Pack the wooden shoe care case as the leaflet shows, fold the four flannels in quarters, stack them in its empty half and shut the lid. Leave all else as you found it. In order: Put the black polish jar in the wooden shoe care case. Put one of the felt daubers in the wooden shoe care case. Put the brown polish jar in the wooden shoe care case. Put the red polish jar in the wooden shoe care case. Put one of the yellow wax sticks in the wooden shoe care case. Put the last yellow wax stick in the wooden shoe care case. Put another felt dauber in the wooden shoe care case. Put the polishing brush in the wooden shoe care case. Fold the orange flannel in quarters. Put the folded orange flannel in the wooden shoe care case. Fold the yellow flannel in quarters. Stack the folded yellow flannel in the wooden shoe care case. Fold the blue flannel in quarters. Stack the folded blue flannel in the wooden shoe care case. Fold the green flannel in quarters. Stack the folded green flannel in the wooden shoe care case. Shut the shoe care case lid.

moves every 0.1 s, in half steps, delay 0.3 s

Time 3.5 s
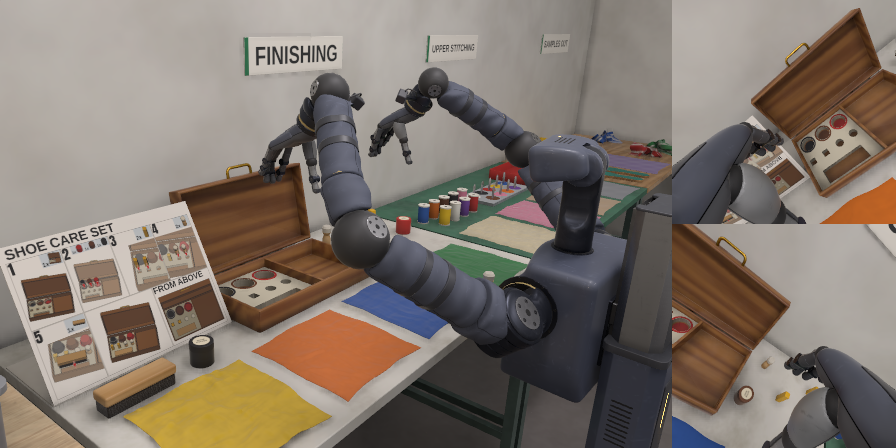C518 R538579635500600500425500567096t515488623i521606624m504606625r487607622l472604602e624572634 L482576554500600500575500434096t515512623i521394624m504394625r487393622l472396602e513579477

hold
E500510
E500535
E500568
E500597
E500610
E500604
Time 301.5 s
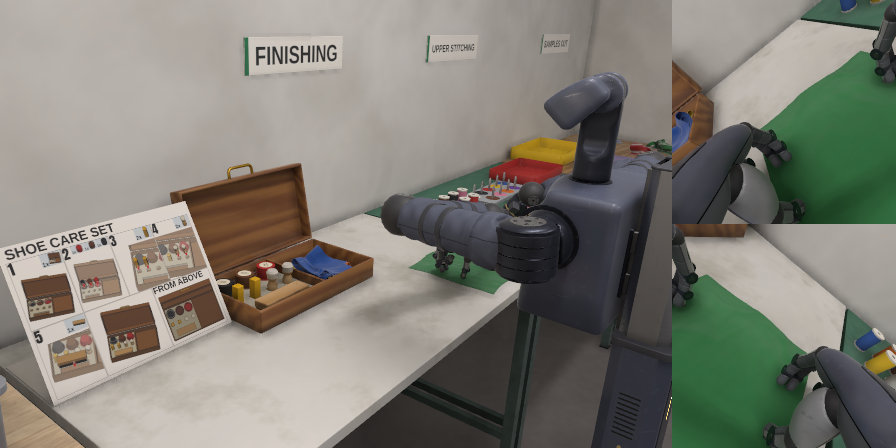C518 R617659674493600494415497552046t515516625i523577625m507578625r490540566l478539559e714585646 L587659635504600508573502431047t515484625i524423625m506422625r490460566l479461559e540596565

R500502500 L500504500
R500508500 L500508500
R499510498 L502508499
R499506498 L502506499
R499504498 L500506500
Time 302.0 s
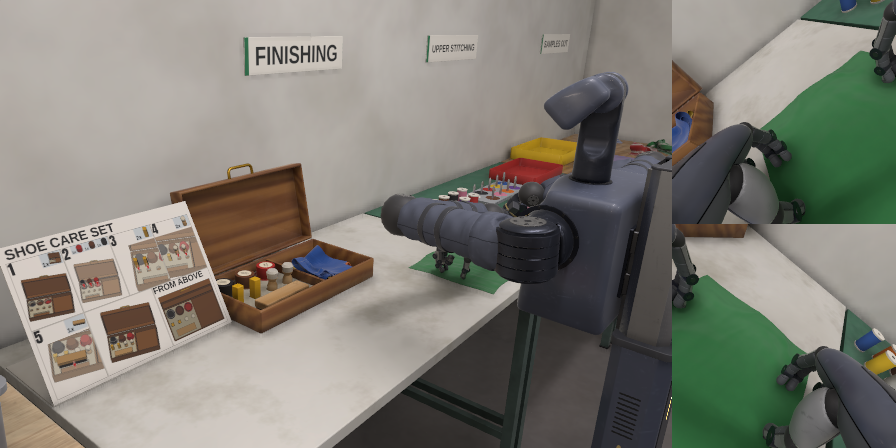C518 R617659674493600494415497552046t515516625i523577625m507578625r490540566l478539559e714585646 L587659635504600508573502431047t515484625i524423625m506422625r490460566l479461559e540597565

L500506500
R500506500
hold
hold
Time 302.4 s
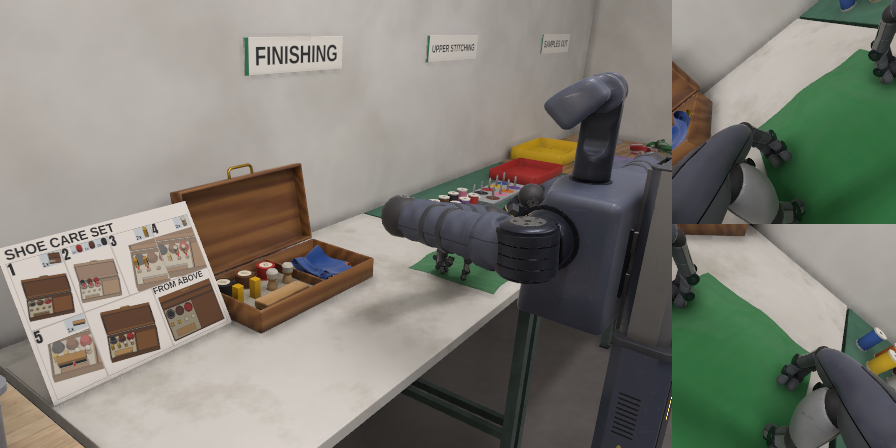C518 R617660674494600495415497552047t514516624i523577625m507578625r490540566l478539559e714586647 L587660635504600508573502431047t515484624i524423625m506422625r490460566l479461559e540597565

hold
L500508500
Lt500501500
L500506500
Rt501501500 L498506501501500502500
hold
L500506500
hold
Rt501505500i500495500m500495500 Lt500495500i500505500m500504500
hold
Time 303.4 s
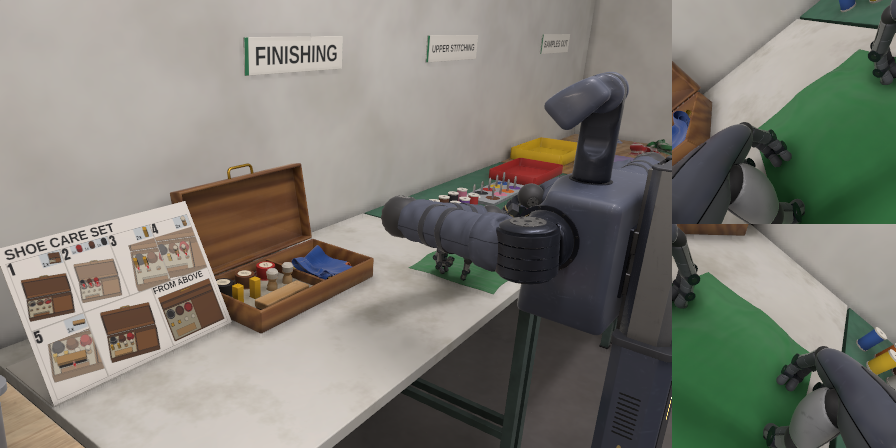C518 R617660674494600494415498552046t515516624i523577625m507578625r490540566l478539559e714586647 L587660635504600508573503431047t515484624i524423625m506422625r490460566l479461559e540597565

Ri500495500m500495500 Li500505500m500504500
Rt500504500i500495500m500495500 Lt500496500i500505500m500504500
Rt500504500i500495500m500495500 Lt500496500i500505500m500504500
Rt500504500i500495500m500495500 Li500505500m500504500
Rt500505500i500495500m500495500 Lt500496500i500505500m500504500
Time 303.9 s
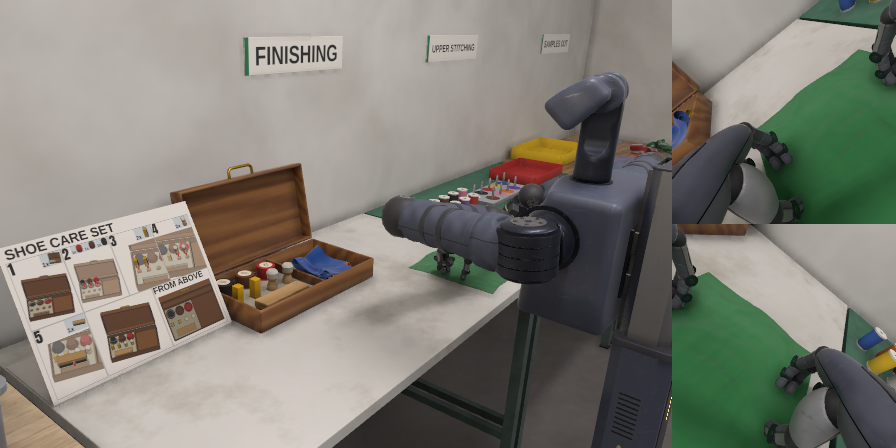C518 R617660674494600494415498552038t515519624i523572625m507572625r490540566l478539559e714586647 L587660635504600508573503431039t515481624i524428625m506426625r490460566l479461559e540598565

Rt500505500i500495500m500495500 Lt500496500i500505500m500504500
Rt500505500i500495500m500495500 Lt500495500i500505500m500504500
Rt500505500i500495500m500495500 Lt500495500i500505500m500504500
Rt500505500i500495500m500495500 Lt500495500i500505500m500504500
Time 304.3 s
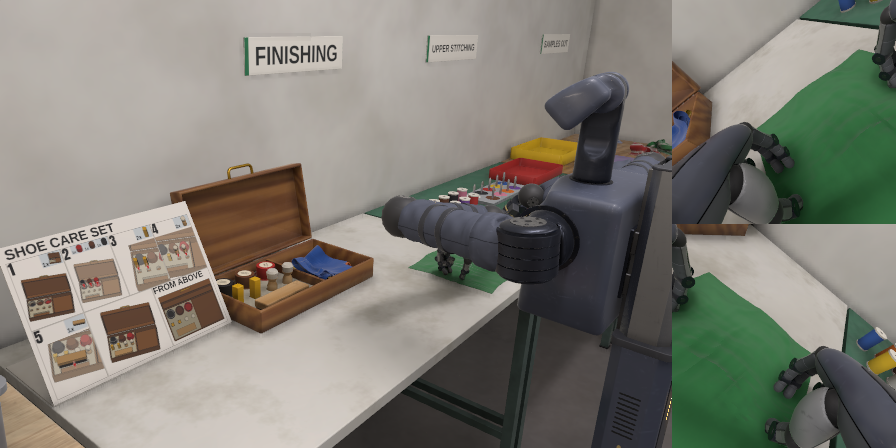C518 R617660674494600494415498552028t515522624i523566625m507566625r490540566l478539559e714586647 L587660635504600508573503431031t515479624i524435625m506431625r490460566l479461559e540598565

Rt500505500i500495500m500495500 Lt500495500i500505500m500504500
Rt500506500i500494500m500495500 Lt500495500i500505500m500504500
R498508501t500506500i500494500m500495500 Lt500495500i500505500m500504500
Rt500506500i500494500m500495500 Lt500495500i500506500m500504500
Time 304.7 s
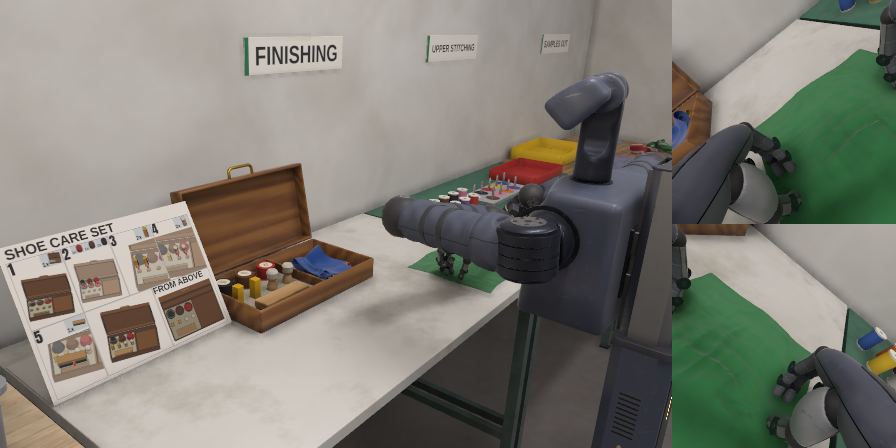C518 R617660674494600494415498552018t515527625i523559626m507560625r490540566l478539559e714586647 L587660635504600508573503431021t515474624i524441625m506436625r490460566l479461559e540598565

R501506502t500506500i500494500m500495500 Lt500495500i500506500m500504500
R501506502t500506500i500494499m500495500 Lt500495500i500506499m500504500
Rt500506500i500495499m500495500 L498508501t500495500i500506498m500504500
Rt499507500m500495500 Lt500495500m500505500
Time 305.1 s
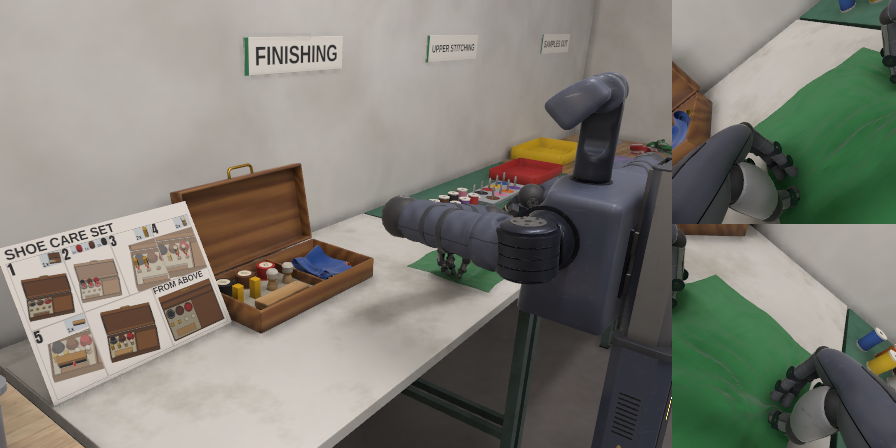C518 R616660674494600495415497552006t515532625i524553626m507554625r490540566l478539559e714586647 L587660635504600509573503431010t515469624i524447626m506441625r490460566l479461559e540598565

Rt499508499 L497506499t500494500m500505500
R501508502t500512496i498495498m499495497r500500499 Lt500494500m500505500
Rt503526489i495488495m498488493r500500497l501501498 L498508501t499493499m500505500
Rt505538480i493482491m497483489 Lt499492499m500506499
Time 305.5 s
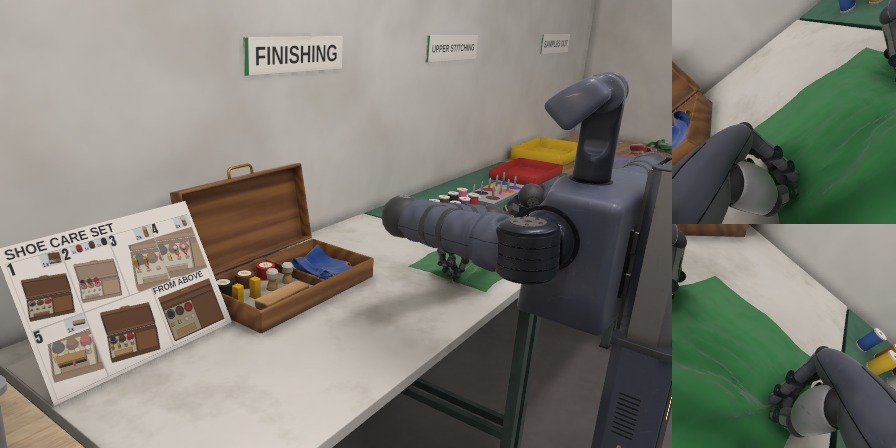C518 R616660674493600495415497552000t515536626i524549625m507549626r490540566l478539559e714586647 L587660635504600509573503431000t515464625i524453624m506446625r490460566l479461559e540598565

Rt506539479i493480490m497482489r500500497l501501497 Lt500492499m500501499
Ri494479489r500500497 L499508498t501483494i498503499m499507496r500500499l500500499
Ri494485492m498484490r500500497l500500498 Lt502470486i496510496m498514492r500500497l501500498
R501508502r500500497l500500498 Lt504461477i494516492m498520488l501500497
